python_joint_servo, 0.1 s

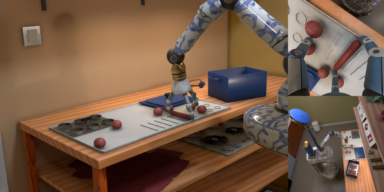R joints -20 40 -2 101 -15 45 -60, 513 97 34, 0 -22 -98, 1 98 -22, 132, tips 0 -74 149, 66 33 147, -66 33 147. Torso joints 580. Base. Camera -552 1283 505, 72 -64 -25, -67 -74 -4
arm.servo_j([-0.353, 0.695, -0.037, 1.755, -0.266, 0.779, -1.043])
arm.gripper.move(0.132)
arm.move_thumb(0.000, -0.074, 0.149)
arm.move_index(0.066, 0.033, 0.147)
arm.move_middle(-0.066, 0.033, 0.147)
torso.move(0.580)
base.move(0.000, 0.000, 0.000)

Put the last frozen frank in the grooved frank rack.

arm.servo_j([-0.351, 0.691, -0.037, 1.757, -0.267, 0.781, -1.044])
arm.gripper.move(0.116)
arm.move_thumb(0.000, -0.072, 0.150)
arm.move_index(0.052, 0.030, 0.149)
arm.move_middle(-0.052, 0.030, 0.149)
